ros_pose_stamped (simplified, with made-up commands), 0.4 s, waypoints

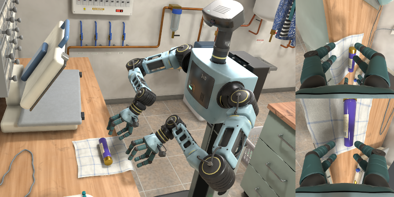R 456 -69 70, 58 0 -81, 81 -1 58, 44, tips 19 -30 131, 19 30 131, -19 31 131, -19 -30 131. L 414 99 57, 75 0 -67, 66 -1 75, 44, tips 19 30 131, 19 -30 131, -19 -30 131, -19 30 131. Base. Camera 733 912 845, -34 -80 -49, -94 33 11
right_pose: {position: {x: 0.4557, y: -0.0690, z: 0.0702}, orientation: {x: 0.677, y: 0.670, z: 0.216, w: 0.217}}
right_gripper: {position: 0.0441}
right_thumb: {thumb_x: 0.0185, thumb_y: -0.0300, thumb_z: 0.1311}
right_index: {index_x: 0.0186, index_y: 0.0304, index_z: 0.1313}
right_middle: {middle_x: -0.0186, middle_y: 0.0306, middle_z: 0.1314}
right_ring: {ring_x: -0.0186, ring_y: -0.0299, ring_z: 0.1311}
left_pose: {position: {x: 0.4143, y: 0.0987, z: 0.0570}, orientation: {x: 0.648, y: 0.642, z: 0.292, w: 0.287}}
left_gripper: {position: 0.0442}
left_thumb: {thumb_x: 0.0186, thumb_y: 0.0304, thumb_z: 0.1307}
left_index: {index_x: 0.0186, index_y: -0.0300, index_z: 0.1313}
left_middle: {middle_x: -0.0186, middle_y: -0.0299, middle_z: 0.1313}
left_ring: {ring_x: -0.0186, ring_y: 0.0302, ring_z: 0.1309}
base: {forward: 0.0000, left: 0.0000, turn_left: 0.000}

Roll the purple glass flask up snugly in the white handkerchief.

right_pose: {position: {x: 0.4011, y: -0.0855, z: 0.0422}, orientation: {x: 0.632, y: 0.626, z: 0.323, w: 0.323}}
right_gripper: {position: 0.0444}
right_thumb: {thumb_x: 0.0185, thumb_y: -0.0294, thumb_z: 0.1310}
right_index: {index_x: 0.0186, index_y: 0.0306, index_z: 0.1315}
right_middle: {middle_x: -0.0186, middle_y: 0.0305, middle_z: 0.1315}
right_ring: {ring_x: -0.0186, ring_y: -0.0296, ring_z: 0.1307}
left_pose: {position: {x: 0.3920, y: 0.0648, z: 0.0162}, orientation: {x: 0.612, y: 0.606, z: 0.362, w: 0.357}}
left_gripper: {position: 0.0444}
left_thumb: {thumb_x: 0.0186, thumb_y: 0.0299, thumb_z: 0.1310}
left_index: {index_x: 0.0186, index_y: -0.0304, index_z: 0.1314}
left_middle: {middle_x: -0.0186, middle_y: -0.0304, middle_z: 0.1314}
left_ring: {ring_x: -0.0186, ring_y: 0.0304, ring_z: 0.1314}
base: {forward: 0.0000, left: 0.0001, turn_left: 0.000}
